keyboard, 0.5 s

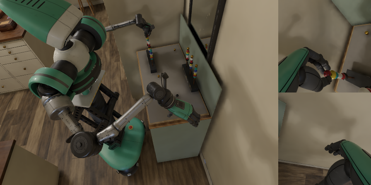R 91 707 391, 0 100 0, 97 0 -23, 96, tips 15 -12 123, 21 106 124, 4 106 125, -13 107 122, -28 104 102. L -57 838 1226, -16 98 10, -54 0 -84, 10, tips 15 -34 124, 24 -59 125, 6 -58 126, -10 -43 56, -22 -42 51. Base. Camera 1865, -11 78 61, 99 14 0

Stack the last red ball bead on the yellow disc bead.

L> f5 x10 thumb 0 1 1 index 0 -1 0
